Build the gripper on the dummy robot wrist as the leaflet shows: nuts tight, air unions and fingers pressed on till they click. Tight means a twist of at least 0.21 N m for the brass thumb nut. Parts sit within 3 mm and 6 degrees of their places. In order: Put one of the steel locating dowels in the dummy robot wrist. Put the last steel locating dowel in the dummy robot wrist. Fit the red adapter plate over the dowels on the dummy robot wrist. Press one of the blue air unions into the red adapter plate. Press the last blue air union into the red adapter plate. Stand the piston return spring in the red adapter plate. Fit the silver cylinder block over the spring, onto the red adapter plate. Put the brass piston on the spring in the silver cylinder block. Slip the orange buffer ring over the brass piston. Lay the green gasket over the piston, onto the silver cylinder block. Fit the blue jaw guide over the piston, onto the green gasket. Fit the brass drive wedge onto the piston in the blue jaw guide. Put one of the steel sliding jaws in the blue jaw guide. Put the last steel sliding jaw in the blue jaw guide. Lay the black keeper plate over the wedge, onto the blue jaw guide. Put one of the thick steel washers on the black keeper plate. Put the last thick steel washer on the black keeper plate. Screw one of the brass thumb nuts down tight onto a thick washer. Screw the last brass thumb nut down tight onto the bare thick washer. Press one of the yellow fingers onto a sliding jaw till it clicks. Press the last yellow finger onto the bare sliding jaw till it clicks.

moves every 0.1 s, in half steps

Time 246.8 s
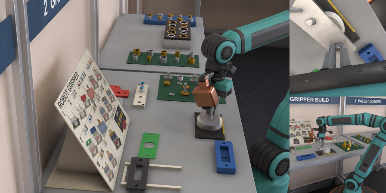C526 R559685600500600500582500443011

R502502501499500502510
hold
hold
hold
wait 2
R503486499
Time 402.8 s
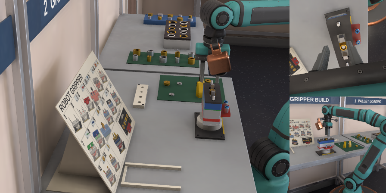C526 R558661614500600500600500492041

R442482619
R438502628
R437518630
R437530630
R438544626
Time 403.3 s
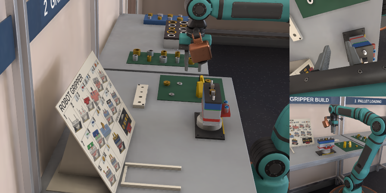C526 R544662641500600499600500492036

R440556622
R445570616
R448582608
R455598598
R460608585
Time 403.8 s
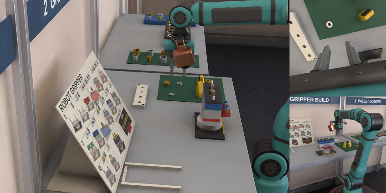C526 R534677663500600499600500491036

R470612566
R481606546
R491586527
R497562512
R500536504
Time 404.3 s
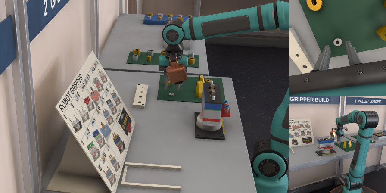C526 R530695670500600500600500492036

hold
hold
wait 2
R503506499
R503516499
R503524499
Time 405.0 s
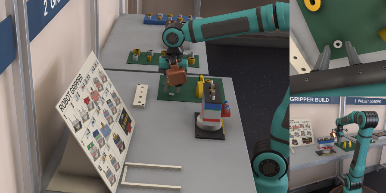C526 R530698670500600500600500491036

R502526501
hold
hold
hold
hold
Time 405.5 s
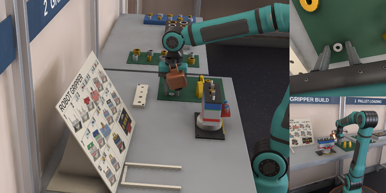C526 R530701670500600500600500491036

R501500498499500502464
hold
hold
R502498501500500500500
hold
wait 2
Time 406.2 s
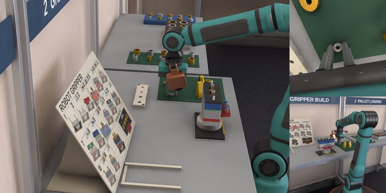C526 R530701670500600500600500491021

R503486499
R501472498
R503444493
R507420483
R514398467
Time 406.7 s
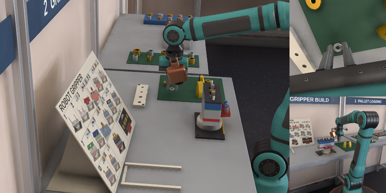C526 R531693669500600500600500491021

R524388447
R531390426
R537396411
R541408398
R544418390
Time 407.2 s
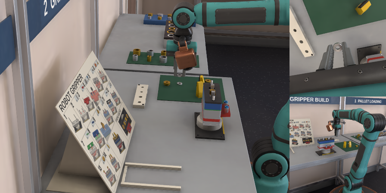C526 R536672653500600501600501491021

R547432383
R549442378
R552452372
R552462370
R553470368
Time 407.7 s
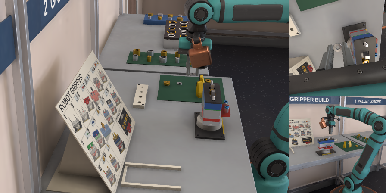C526 R546662629499600501600501491021

R554478366
R555486365
R554494366
R550502376
R545508389
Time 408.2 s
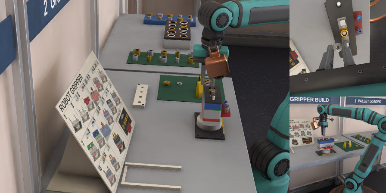C526 R555660603499600501600501491021

R533512416
R524514443
R513512469
hold
hold
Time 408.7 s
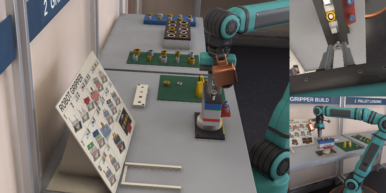C526 R559662593500600500600500491021

hold
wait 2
R502502501
R502504501
R502508501
R502510501
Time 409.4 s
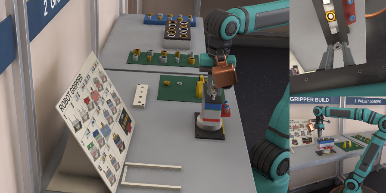C526 R559663593500600500600500491021

R502512501
R502512501
R502514501
R502514501
R503514499
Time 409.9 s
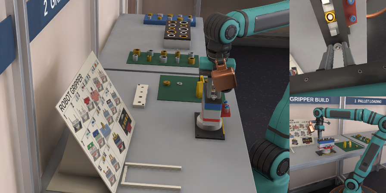C526 R559666594500600500600500491021

R503512499
R503510499
R502508501
R502506501
hold
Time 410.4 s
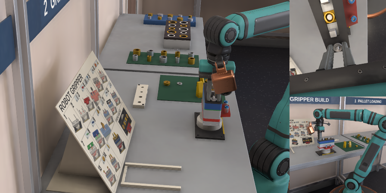C526 R559668593500600500600500491021

hold
hold
R502500501500500500510
hold
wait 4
R502488501
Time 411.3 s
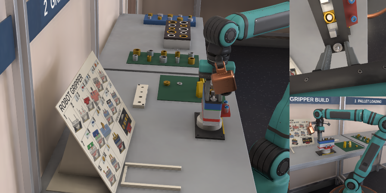C526 R559668594500600500600500491031

R500474504
R498456525
R492444551500500500505
R486446585
R481456613
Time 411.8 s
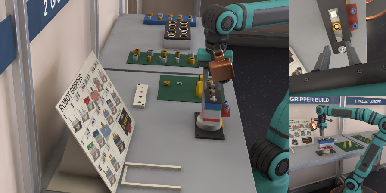C526 R557660602500600500600500492036

R477472631
R475486641
R475498643
R474506645
R476512644
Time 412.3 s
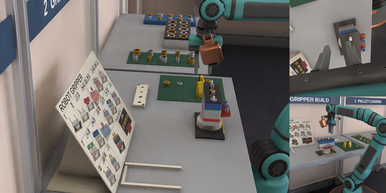C526 R552658629500600499600500492036

R475516643
R475522643
R475526643
R475534643
R475540641
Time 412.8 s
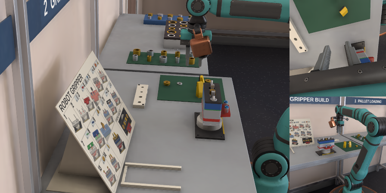C526 R548663657500600499600500492036

R474546639
R476554635
R477562631
R480572626
R481584618
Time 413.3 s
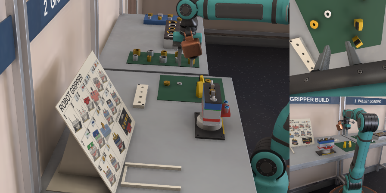C526 R543675683500600499600500492036

R482594605
R487602583
R490600561
R495582537
R499560519
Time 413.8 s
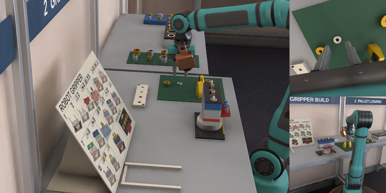C526 R540693697500600499600500491036

R501532507
hold
hold
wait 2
R503508499
R503518499
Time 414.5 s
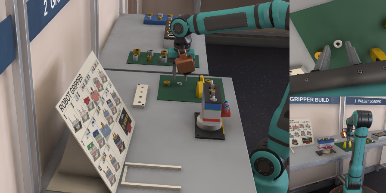C526 R540697698500600500600500491036

R503526499
R500526500
R500518500
hold
R503502499
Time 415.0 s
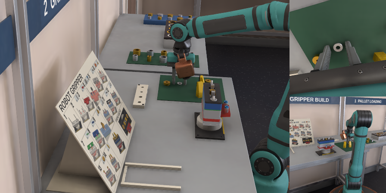C526 R540701698500600500600500491036

hold
R503500499500500500464
hold
hold
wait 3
R503486499
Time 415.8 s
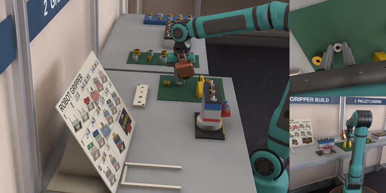C526 R540701698500600500600500491021

R503470499
R504440491
R508414482
R514392462
R520380441
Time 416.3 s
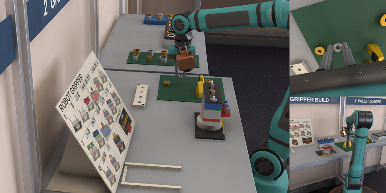C526 R541690696500600500600500491021

R528382418
R532392403
R536406389
R538418379
R542432370
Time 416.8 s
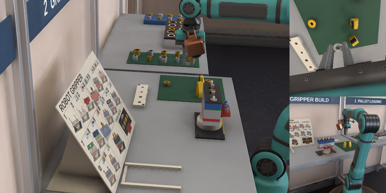C526 R546669677500600501600500491021

R543444366
R545456361
R545466361
R545478361
R544488364
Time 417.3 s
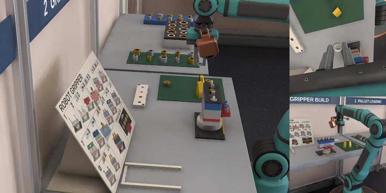C526 R554660650500600501600500491021

R541498372
R540504380
R531510405
R522514431
R513514460
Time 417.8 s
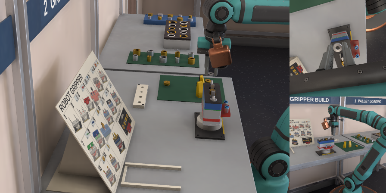C526 R561661628500600501600500492021

hold
hold
hold
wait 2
R500504500
R500506500
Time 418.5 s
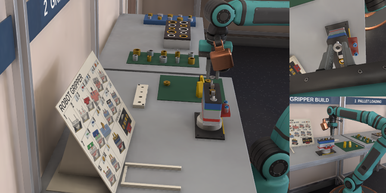C526 R562662625500600500600500491021

R500510500
R500512500
R502512501
R502514501
R503514499
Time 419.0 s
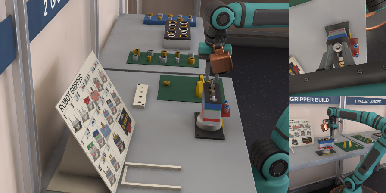C526 R562665625500600500600500491021

R501514498
R501512498
R500512500
R500510500
R500510500
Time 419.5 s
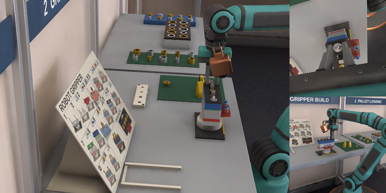C526 R562668625500600500600500491021

hold
hold
hold
R502502501500500500510
R502502501500500500509
hold
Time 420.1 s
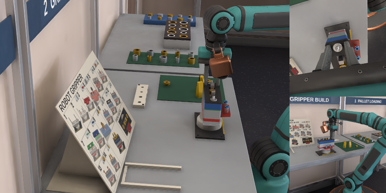C526 R562668625500600500600500491030

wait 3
R502490501
R503480508
R505472535
R509474567500500500512
R510480595
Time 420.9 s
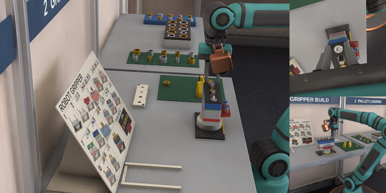C526 R562665629500600500600500492031

R513490609
R514496616
R515504619
R514508621
R514514623
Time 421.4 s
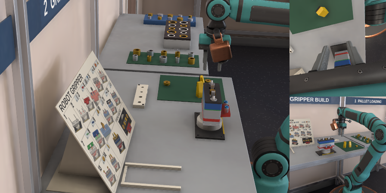C526 R565665652500600499600500492042

R513518625
R514526627
R515534630
R514546632
R514556632
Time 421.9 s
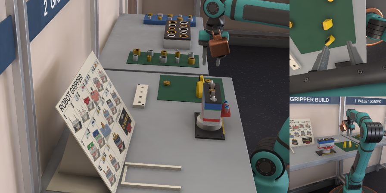C526 R567669674500600499600500492042

R515570625
R513582618
R513590599
R510594576
R508580549
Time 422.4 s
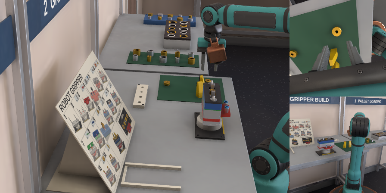C526 R570686698500600499600500492042

R504562526
R504538510502500501500
R503518503
hold
hold
